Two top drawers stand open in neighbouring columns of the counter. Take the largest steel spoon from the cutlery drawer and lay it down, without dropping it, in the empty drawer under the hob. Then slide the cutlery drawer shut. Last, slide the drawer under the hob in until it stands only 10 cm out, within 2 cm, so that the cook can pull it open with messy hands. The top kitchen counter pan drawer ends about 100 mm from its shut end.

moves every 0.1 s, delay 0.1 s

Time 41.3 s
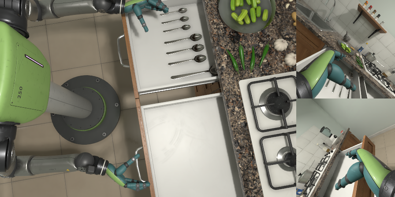C583 R491744207594509534533510406096t515488623i521606624m504606625r487607622l472604602e355758210 L505739358571519432431503428096t515512623i521394624m504394625r487393622l472396602e372757377

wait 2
Li501500500r500511501l500502501
Li502500500m501500500r500542494l502524507
Li502500500m502500500r502563467l506554496
Lr503550448l507561468
Ll505538455
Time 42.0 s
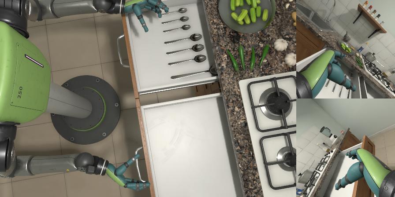C583 R491744207594509534533510406096t515488623i521606624m504606625r487607622l472604602e355758210 L505739358571519432431503428096t515512623i523395624m505394625r488438613l474424609e372757377

Ll501511465
Ll500500486
Li500502501r500499495l500499494
R499501500499500500500t500506501i500494501m500494500r500494500l500496502 L502501498500499501500t500494501i500509501m500506500
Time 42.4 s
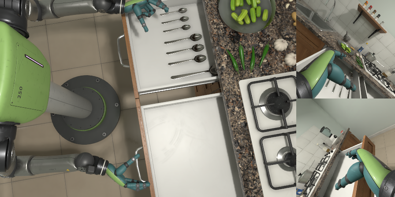C583 R491744207594509534533510406096t515488623i521606624m504606625r487607622l472604602e355758210 L505739358571519432431503428096t515512623i523394624m506394625r490460570l478462563e372757377

R498502500496499501500t500511501i500489501m500488500r500488500l500491504 L506503495500498504500t500489501i500514501m500512500
R496503499492498501500t500511501i500488501m500488500r500488500 L511505491500497507500t500488501i501512500m500512500r500500499
R493505498489498501500t500512500i500488500m500488500r500488500 L515507487500496509500t500487500i501510500m500512500
R491507498487498502500t500512500i500489500m500488500r500488500l501495503 L517509485500494510500t500488500i500511500m500512500
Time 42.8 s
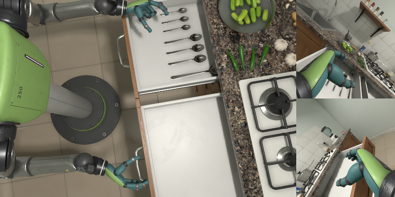C583 R490745207593512534534504406082t515498624i521595626m504596625r488596622l472597606e353757209 L508740356572523434432499426081t515502624i523408626m506405625r490459566l479461560e376760372

R490508499484497503500t500512500i500489500m500488500r500488500l501490503 L518510484501494512500t500487500i500511500m500512500e530511470
R490507499483496502500t500512500i500489500m500488500r500488500l500485503 L519510483501494513500t500487500i500511500m500512500e531506483
R490508499483496502500t500511500i500489500m500488500r500488500l500485501 L520510483500494512500t500489500i500512500m500512500e533502490
R490508498483497503500t500510500i500488500m500488500r500488500l500488500 L520510483500494512500t500490500i500513500m501512500e532500493
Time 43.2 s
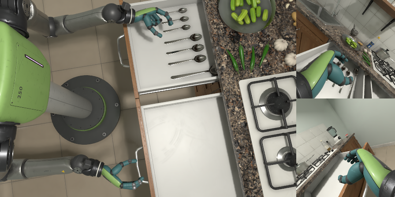C583 R485749207591523534538484409053t515512624i521580626m504581625r488581622l473585609e348754206 L516745349572536440440489421051t515487624i524421626m506419625r490460566l479461560e389764360

R490508498483497503500t500509500i500487500m500488500r500488500l500489500 L519509483500494512500t500491500i500506500m501512500e534498496
R490508499483496502500t500509500i500494500m500495500r500495500l500490500 L519509483500494512500t500491500i500506500m500505500e535496498
R490509499483496502500t500502500m500498500r500496500l500495500 L520510483500494512500t500497500m500505500e536494499
R490509499483497502500t501509498i500493498m500496499l500497500 L520510483501494513500t500496500e537492499
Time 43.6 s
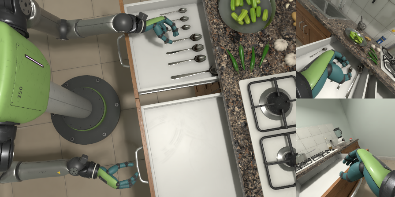C583 R481753206588535531543463418027t515524625i521566626m504567625r488567622l472570609e343751204 L524750342570548447450479416027t515475624i524433626m507433625r490460566l479461560e403764357

R490509499483497502500t500502500i500498500m500497500 L520510483501494513500t500497499i500503499m500503499e538490499
R490510499483496503500t500507498i500496499m500498499 L520510483500494512500t501489497i499506498m500506498r500500497l501499498e538489498
R491512499483496503500t501517495i500492497m500496498 L520510483500494512500t500499500i500499500m499500500r500501500l500499500e537487497
R492513499483497502500t500502500i500499500m500499500 L520510483500495512500i500498501m500498501r500500501e538485496
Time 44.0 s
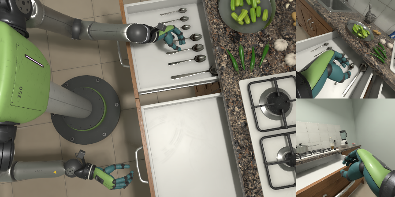C583 R476757205585546524549445432019t515530624i521563625m504564625r488565622l472567609e338749206 L532754335564561454463472411016t515469623i524438625m506437625r490460565l479461559e419760356

R492513500483497502500t501506499i500497500m500497500 L520510483500495512500m500497501l500500501e537483495
R492514500483497502500t499490503i500506502m500502501 L520510483500494512500i500499500e537481493
R492517499483497503500i500505501 L520510482500494512500e537478491
R493520500483496503500e508510563 L521510483500495513500e536476489
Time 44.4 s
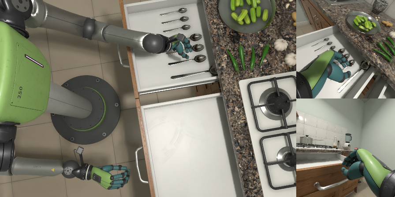C583 R473764205583554515554432451009t516537622i521559624m504562624r488565622l472567609e335750217 L540759327556572460477467409019t515470624i524436626m506436625r490460566l479461560e435753354

R494522500483496503500e512508553 L520510483501495513500e535474487
R496526501483497502500e513505536 L520513483501494512500e533473486
R497532501483497502500e512504522 L521519484500494511500e530473481
R500535501485497502500e512505513 L519525486500495510500
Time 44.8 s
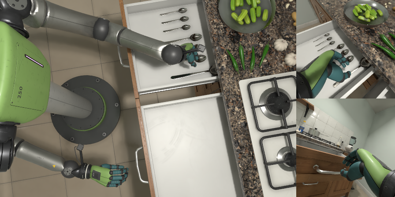C583 R470774205580560504559424473019t515530624i521564625m504564625r488565622l472567609e340753240 L549765320545582465491465407020t515470624i524436625m506436625r490460566l479461560e450742348

R502537502486497502500e513506506 L515531489500497508500
R503532502489498502500e511506502 L510532493500498505500
R502522501493498502500e508504500 L507530496500498503500
R501512500496499501500e504502498 L505524498500499502500
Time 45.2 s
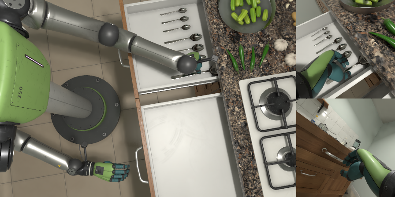C583 R471789205578562494562422491019t515530624i521564625m504564625r488565622l472567609e346756244 L555777316537587467501464407020t515470624i524436625m506436625r490460566l479461560e458734339

Re501501498 L502517499
L500510500
R500500500
hold
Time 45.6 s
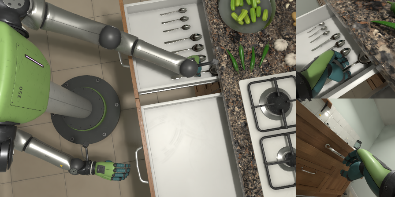C583 R471792205578563493562422494019t515530624i521564625m504564625r488565622l472567609e347756244 L556785315535588468502464407020t515470624i524436625m506436625r490460566l479461560e459732336

hold
L500501500
L500504500
L500507500
L499510500
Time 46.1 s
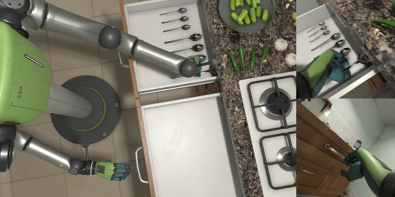C583 R471792205578563493562422494019t515530624i521564625m504564625r488565622l472567609e347756244 L556786315536588468503464407020t515470624i524436625m506436625r490460566l479461560e459732336

L499511500
L500510500
L500508500
hold
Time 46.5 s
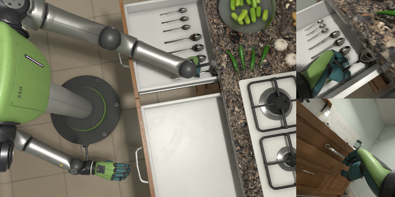C583 R471792205578563493562422494019t515530624i521564625m504564625r488565622l472567609e347756244 L556790315536588468502464407020t515470624i524436625m506436625r490460566l479461560e459732335

hold
L500501500
Lt500495500i500505500m500504500
hold
Lt500495500i500505500m500504500
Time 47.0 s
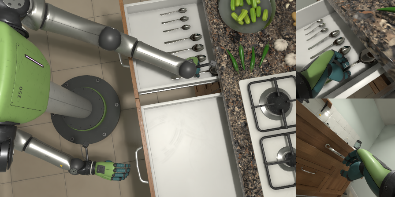C583 R471792205578563493562422494019t515530624i521564625m504564625r488565622l472567609e347756244 L556791315536588468502465407015t515468624i524438625m506438625r490460566l479461560e459732335

Lt500497499i500502499m500501499
Lt501486495i499507497m500506497r500500498l500500498
Lt500499500i500502500m500501500r500500499l500501500
Lt500495499i499503500m500502500
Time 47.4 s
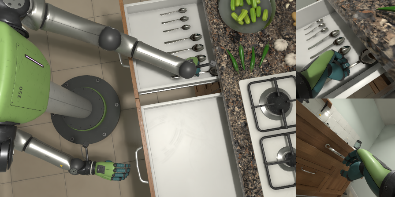C583 R471792205578563493562422494019t515530624i521564625m504564625r488565622l472567609e347756244 L556791315536588468502464407004t515461623i523443624m506443623r490460565l479461559e459732335

Lt502485494i498508497m499507497r500500498l500500498
Lt503473487i497514494m499512494r500500497l501499497
Lt503479490i498511495m499509495
Lt501484493i499511496r500500497l501499497
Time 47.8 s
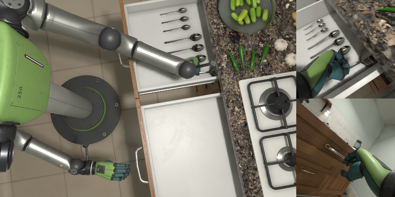C583 R471792205578563493562422494019t515530624i521564625m504564625r488565622l472567609e347756244 L556791315536588467502464407000t516456621i522444624m506444624r490460563l479461557e459732335

Lt500488496m499509496r500500497
Lt500490496i499510496l500500498
Lt500491497i498508497m500507497r500500497l500500498
L496502499t499494498i499504498m501504497l500500498
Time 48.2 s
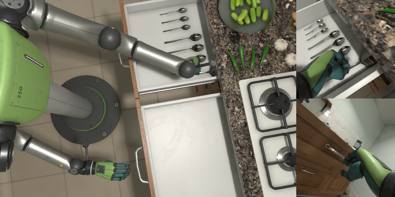C583 R471792205578563493562422494019t515530624i521564625m504564625r488565622l472567609e347756244 L556791315536587468502464407000t516457622i523445624m505444624r490460560l479460554e459732335

L491502498t499497499i499503499m501503498r500499497l500499498
L484503497t498498500l500499498
L478502497t498502500i500499500m500501499r499499499
L475502497t498502500r499499500l500499500
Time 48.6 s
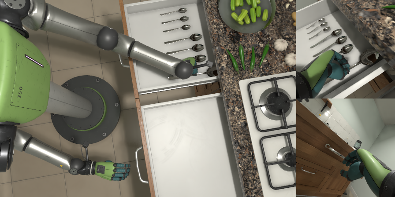C583 R471792205578563493562422494019t515530624i521564625m504564625r488565622l472567609e347756244 L552791314536587467502464407000t516459623i523446624m506445624r491459557l478459552e456736337

L474502496t498501500r499499501l500500501
L474502496t498499500i500500501m500500501r500499502l500500502
L475501496t499498500r500500502l501501502
L475500496t501497499i500501500r500501503l501501502
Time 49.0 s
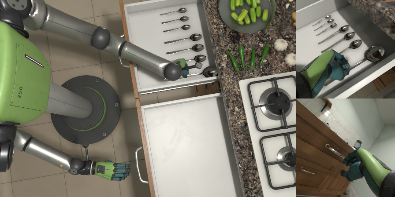C583 R471792205578563493562422494019t515530624i521564625m504564625r488565622l472567609e347756244 L541791313536588468502465407000t514460623i523445625m506444624r490458558l478459553e447745340

L475500495t502497499i500502499e484512508
L478500496500499500500t501505502i501498501m500498501r500501504l500501503
L484500498i501497501
L492500499
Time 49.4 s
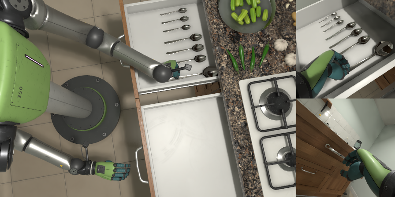C583 R471792205578563493562422494019t515530624i521564625m504564625r488565622l472567609e347756244 L531791311536588468503465406001t515460623i523445625m506444625r490459562l479460556e440750343

Lr500500502l500500502
Lr500500502
L501498500t500504500i500496500m500496500r500500502
L505492501500500498500t500507500i500493500m500493500r500500502l501500501
L511487503500500496500l501500501
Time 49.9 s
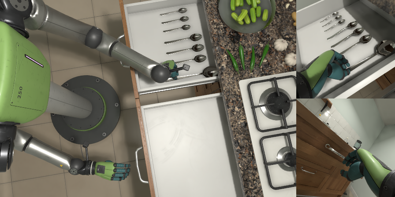C583 R471792205578563493562422494019t515530624i521564625m504564625r488565622l472567609e347756244 L530791311536588468503465406007t515464625i524442625m506442625r490460565l478461558e439751344

L523484507499501493500
L534485511499501491500
L543492513499501490500
L547499514499501490500
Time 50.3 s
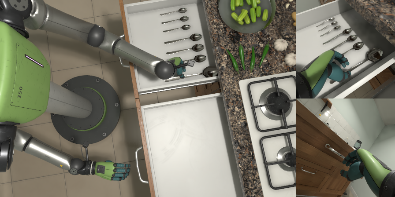C583 R471792205578563493562422494019t515530624i521564625m504564625r488565622l472567609e347756244 L539785314544584467499464407019t515470625i524436625m506436625r490460566l479461559e443749344

L545502513500501491500e521482500
L540502512500501492500
L533503510500501495500
L527503507500500497500
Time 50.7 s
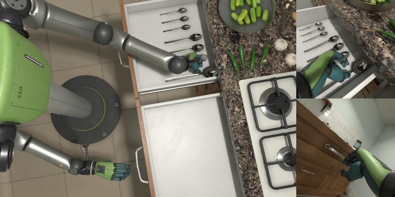C583 R471792205578563493563422494019t515530624i521564625m504564625r488565622l472567609e347756244 L559785319554577465493463407019t515470625i524436625m506436625r490460566l479461559e451741344

L521503505
L514502504
L506501502500500500500
hold
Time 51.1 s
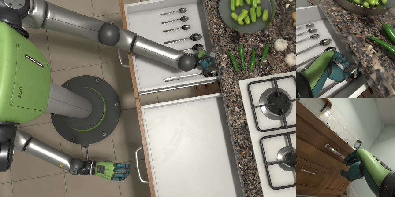C583 R471792205578563493563422494019t515530624i521564625m504564625r488565622l472567609e347756244 L568786322556575465492463407019t515470625i524436625m506436625r490460566l479461559e458734340

hold
hold
L501502501
L501504502
L501505502
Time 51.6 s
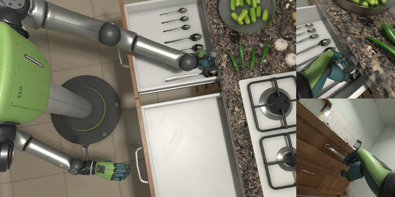C583 R471792205578563493562422494019t515530624i521564625m504564625r488565622l472567609e347756244 L569786322556575465492463407019t515470625i524436625m506436625r490460566l479461559e458733340

L501505502
L501505502
L501506501
L501506500
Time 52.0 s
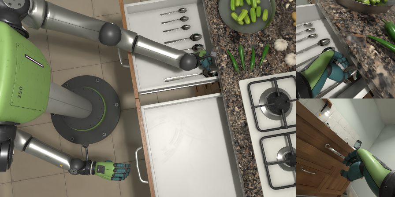C583 R471792205578563493562422494019t515530624i521564625m504564625r488565622l472567609e347756244 L569788323556575465492463407019t515470625i524436625m506436625r490460566l479461559e459733339

L500506500
L499506501
L500506500
L500500500
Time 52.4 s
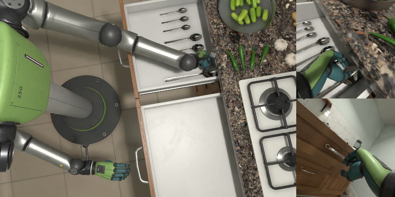C583 R471792205578563493562422494019t515530624i521564625m504564625r488565622l472567609e347756244 L570791323556575465491463407019t515470625i524436625m507436625r490460566l479461559e459732339

Ll500500501
Lm499498501
hold
hold
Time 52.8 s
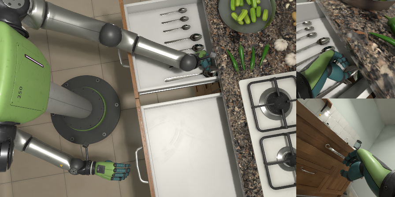C583 R471792205578563493562422494019t515530624i521564625m504564625r488565622l472567609e347756244 L570790323556575465491463407019t515470625i524436625m506436625r490460566l479461560e459732338

hold
L500500497t500498500i500501500m500501500
L501500494t500494500i500504500m501505500
L501501495
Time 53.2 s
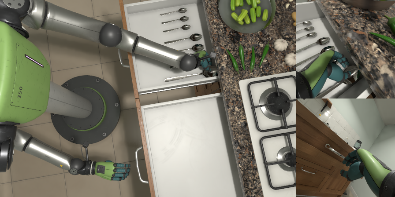C583 R471792205578563493562422494019t515530624i521564625m504564625r488565622l472567609e347756244 L570790322556575465492463407019t515470625i524436625m506436625r490460566l479461560e459732338

Lt500495500i500504500m500505500
L500501499t500495500i500505500m500506500
L500502499t500495500i500505500m500506500
Lt500495500i500505500m500506500
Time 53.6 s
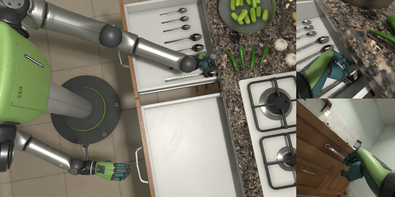C583 R471792205578563493562422494019t515530624i521564625m504564625r488565622l472567609e347756244 L570791321556575465492463407007t515464625i524441625m506442626r490460566l479461560e460731337

L500500500t500495500i500505500m500505500
L500498500t500494498i499503499m500503499r500500499l500500499
L500496500t501483493i498508497m499506496r500500497l500500498
L499491501t503474487i497512494m499511493l501500497
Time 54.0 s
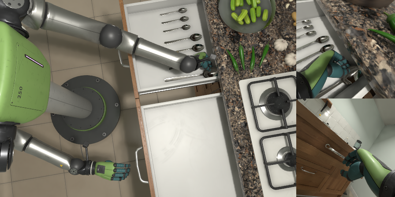C583 R471792205578563493562422494019t515530624i521564625m504564625r488565622l472567609e347756244 L570791321556575465491463407000t515461625i524444626m507448626r490460566l479461560e460731337

L497487501t503473487i497513494m499512493r500500497
L494482501t503473487i497514494m498513492r500500497l501499497
L490480502i497513495m496513493r500500497
L487480503t501480492i497508497m496510495r500500497l500500498
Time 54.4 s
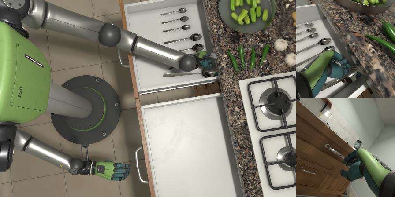C583 R471792205578563493562422494019t515530624i521564625m504564625r488565622l472567609e347756244 L568786321556575465492463407000t516458624i524446625m509448625r490460562l479460556e458734340

L487484502t502478491i496508497m497511494r500500497l500500498
L492490501t503476489i497509496m498514493l500500498
Lt504473487i498511495m498515491r500499497l500499498
Ll500499498
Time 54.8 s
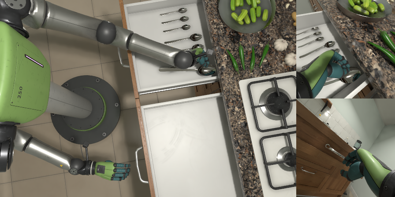C583 R471792205578563493562422494019t515530624i521564625m504564625r488565622l472567609e347756244 L564779322556575465492463407000t515458624i523447625m508447626r490460559l479460553e454738344

hold
L499499500r500499499l500499499
L494496499
L487492499
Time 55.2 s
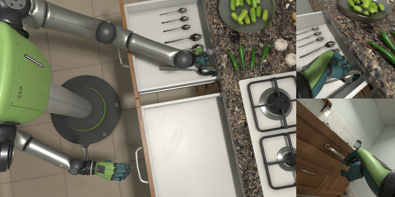C583 R471792205578563493562422494019t515530624i521564625m504564625r488565622l472567609e347756244 L563779322556575465491463407000t515458624i524448625m509447626r490459557l478459552e454739344

L478484498t504473487m496516491r499499499
L473475497500501500500e486512516
L478463495500502500500e497501522
L486456492500504501500e506492517
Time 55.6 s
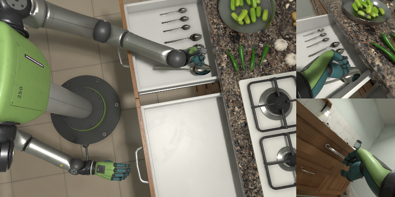C583 R471792205578563493562422494019t515530624i521564625m504564625r488565622l472567609e347756244 L555772321556575465491463407000t515458624i524448625m507447626r490458556l478458551e449743348

L492459483500508500500e509490505
L493469472500511500500e510490502
L492482461500514500500e510490501
L490493453500516500500e505495495
